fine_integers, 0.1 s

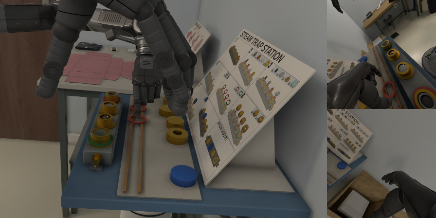R 473 -339 282, 0 0 -100, 100 0 0, 96, tips 15 -12 123, 21 106 124, 4 106 125, -13 107 122, -28 104 102. L 535 132 52, 0 0 -100, 4 100 0, 42, tips 15 -8 125, 15 -86 125, 6 -43 74, -10 -40 66, -21 -39 59. Base. Camera 478 -603 386, 15 90 -41, 99 -12 11
47339,-33909,28222,-22197,-22203,30,9600,1496,-1205,12306,2111,10566,12424,396,10633,12532,-1254,10669,12162,-2815,10436,10223,53453,13217,5240,-670,-31368,72,4193,1509,-770,12458,1478,-8586,12522,626,-4340,7402,-997,-4026,6576,-2118,-3918,5924,0,0,0

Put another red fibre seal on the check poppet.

47261,-33950,28246,-22201,-22206,12,9600,1492,-1200,12307,2112,10562,12425,393,10631,12533,-1256,10666,12164,-2816,10434,10224,53565,13420,4911,-741,-31378,-34,4205,1506,-781,12459,1481,-8626,12521,627,-4341,7413,-1006,-4024,6541,-2085,-3916,5921,7,4,2
